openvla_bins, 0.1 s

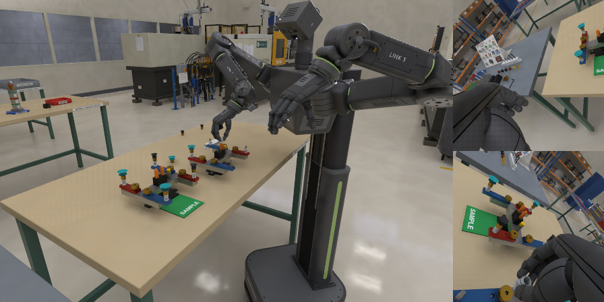R -19 -50 1090, -4 94 34, -93 9 -35, 6, tips 12 30 104, 20 48 105, 5 49 105, -8 35 47, -18 35 43. L 148 -55 624, 0 93 36, 97 -9 22, 81, tips 13 10 103, 18 -89 104, 3 -89 105, -11 -90 102, -24 -88 86. Base. Camera 521, 0 -93 -36

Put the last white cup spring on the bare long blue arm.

134 139 126 128 128 128 0 128 128 128 128 128 128 128 128 128 128 128 128 128 128 128 128 128 128 128 128 128 255 128 128 128 128 128 128 128 128 128 128 128 128 128 128 128 128 128 128
